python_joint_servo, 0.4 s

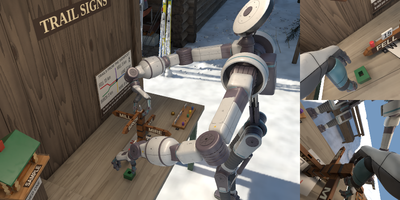R joints 84 2 -82 65 123 -81 -135, 598 302 294, -1 61 -79, -100 0 1, 44, tips 21 25 153, 30 89 154, 6 90 155. L joints 8 80 -26 98 55 -28 28, 549 603 91, 0 1 -100, -100 -1 0, 76, tips 21 -9 153, 30 -106 154, 5 -106 154. Torso joints 552. Base. Camera -111 1559 1347, 38 -74 -56, -90 -43 -3
right.servo_j([1.474, 0.032, -1.432, 1.137, 2.149, -1.419, -2.354])
right.gripper.move(0.044)
right.move_thumb(0.021, 0.025, 0.153)
right.move_index(0.030, 0.089, 0.154)
right.move_middle(0.006, 0.090, 0.155)
left.servo_j([0.131, 1.388, -0.450, 1.705, 0.965, -0.492, 0.485])
left.gripper.move(0.076)
left.move_thumb(0.021, -0.009, 0.153)
left.move_index(0.030, -0.106, 0.154)
left.move_middle(0.005, -0.106, 0.154)
torso.move(0.552)
base.move(0.000, 0.000, 0.000)

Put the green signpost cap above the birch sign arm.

right.servo_j([1.476, 0.048, -1.427, 1.159, 2.149, -1.420, -2.346])
right.gripper.move(0.061)
right.move_thumb(0.021, 0.017, 0.153)
right.move_index(0.030, 0.099, 0.154)
right.move_middle(0.006, 0.099, 0.155)
left.servo_j([0.108, 1.334, -0.439, 1.734, 0.843, -0.518, 0.566])
left.gripper.move(0.077)
left.move_middle(0.006, -0.106, 0.154)
